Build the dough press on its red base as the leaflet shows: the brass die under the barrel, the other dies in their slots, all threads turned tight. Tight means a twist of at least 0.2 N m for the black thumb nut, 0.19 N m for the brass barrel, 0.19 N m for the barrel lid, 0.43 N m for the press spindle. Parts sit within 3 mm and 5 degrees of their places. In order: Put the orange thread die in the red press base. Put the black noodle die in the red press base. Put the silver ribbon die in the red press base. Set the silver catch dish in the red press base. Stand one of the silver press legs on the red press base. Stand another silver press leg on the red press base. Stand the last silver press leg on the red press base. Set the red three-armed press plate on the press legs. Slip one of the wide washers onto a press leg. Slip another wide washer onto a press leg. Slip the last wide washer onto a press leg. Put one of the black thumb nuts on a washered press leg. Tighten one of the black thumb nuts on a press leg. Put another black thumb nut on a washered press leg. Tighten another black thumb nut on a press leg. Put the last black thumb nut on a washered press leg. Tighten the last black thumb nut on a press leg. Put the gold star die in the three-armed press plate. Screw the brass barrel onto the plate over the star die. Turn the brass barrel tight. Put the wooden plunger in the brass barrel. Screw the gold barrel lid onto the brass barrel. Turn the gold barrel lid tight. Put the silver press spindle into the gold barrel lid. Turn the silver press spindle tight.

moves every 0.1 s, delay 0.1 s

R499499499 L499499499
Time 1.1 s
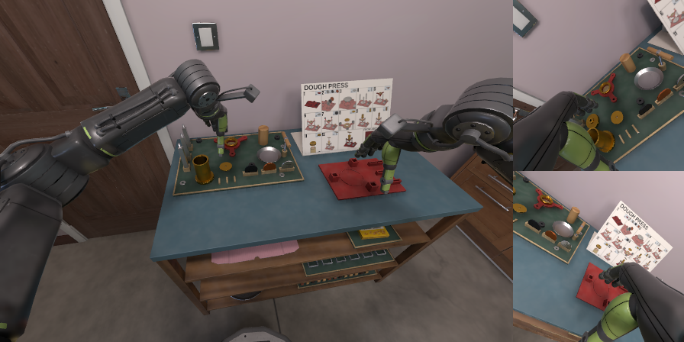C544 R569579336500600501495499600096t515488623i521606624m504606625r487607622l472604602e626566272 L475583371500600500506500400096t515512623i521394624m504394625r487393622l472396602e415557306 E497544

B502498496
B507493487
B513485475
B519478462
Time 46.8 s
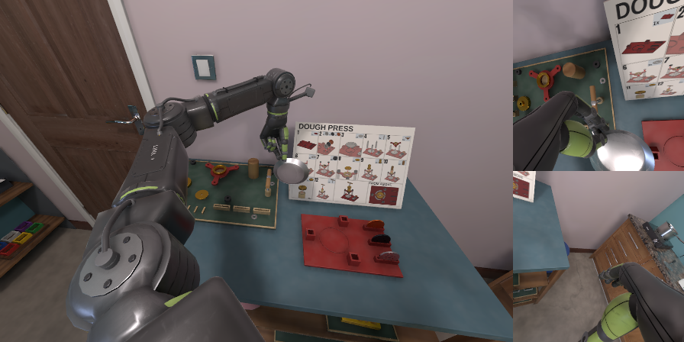C538 R625580236501600500578499563096t515488623i521606624m504606625r487607622l472604602e607568153 L524590380523579444530439426000t513460624i523450625m507448625r490457556l478458551e454549353 E551538

L537522468498500498500
L537525469498500498500t504472487m498514491
L536526470498500499500
L535529471498500499500
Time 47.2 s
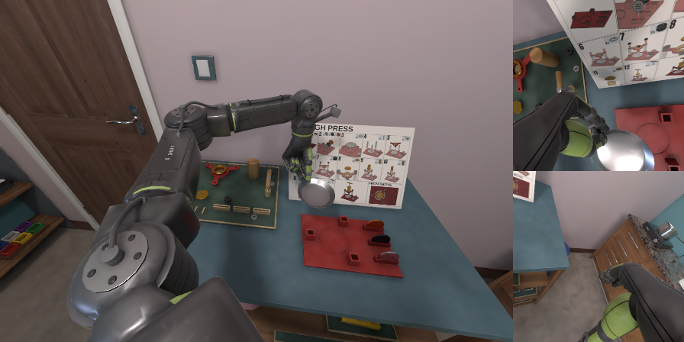C538 R625581236501600500578499563096t515488623i521606624m504606625r487607622l472604602e607568153 L541600367524577441529437428000t513460624i523450625m506448624r490457556l478458551e463551355 E551538

L533532473498500499500e528509500
L525533478
L514532487
L504530495500500499500
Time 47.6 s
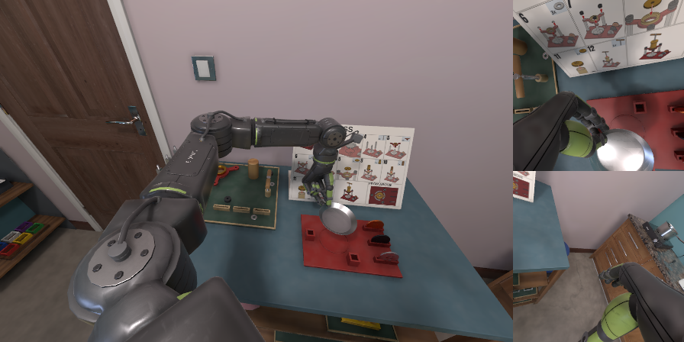C538 R625581236501600500578499563096t515488623i521606624m504606625r487607622l472604602e607568153 L556615355524576439529435430000t513460624i523449625m504449624r490457556l478458551e475556355 E551538

L500527499
L499520500
L499509500
hold
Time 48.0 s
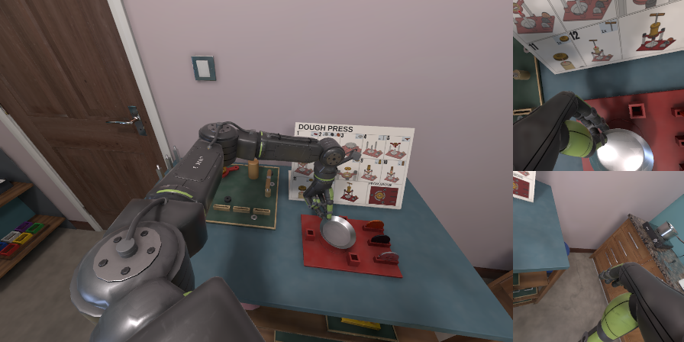C538 R625581236501600500578499563096t515488623i521606624m504606625r487607622l472604602e607568152 L557627354524576439528434430000t513460624i523449625m504449624r490457556l478458551e477561354 E551538

hold
hold
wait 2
L498499500
Li497511495
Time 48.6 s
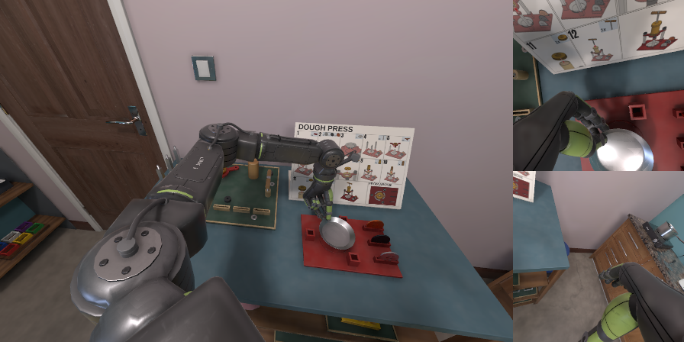C538 R625581236501600500578499563096t515488623i521606624m504606625r487607622l472604602e607568152 L557627354524576439528435430000t513460624i523449625m504449624r490457556l478458551e477561355 E551538

hold
L499499500
hold
L499499500499500500500
L500501502494500498500
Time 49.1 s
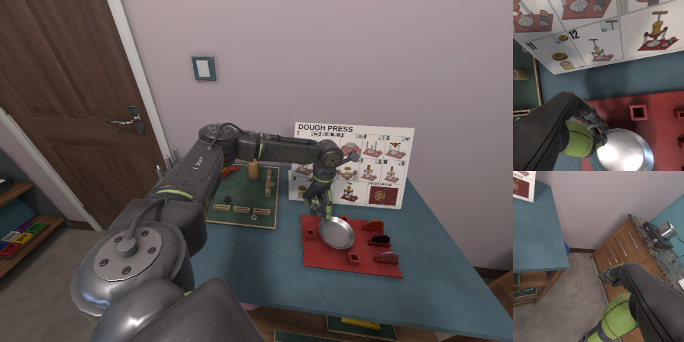C538 R625581236501600500578499563096t515488623i521606624m504606625r487607622l472604602e607568153 L557627354524576439528435430000t513460624i523449625m504449624r490457556l478458551e477561355 E551538

L501504504489500496500
L501504503491500497500
L500503501
L499505499
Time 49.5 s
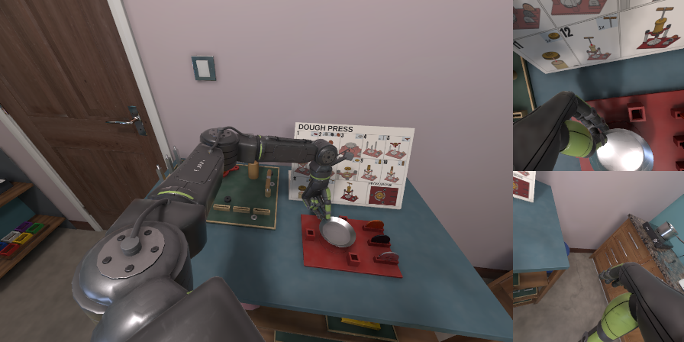C538 R625581236501600500578499563096t515488623i521606624m504606625r487607622l472604602e607568152 L558629355527567431526426438000t513460624i523449625m504449624r490457556l478458551e477564354 E551538

L499508499
L499511499
L499511500
L499511500
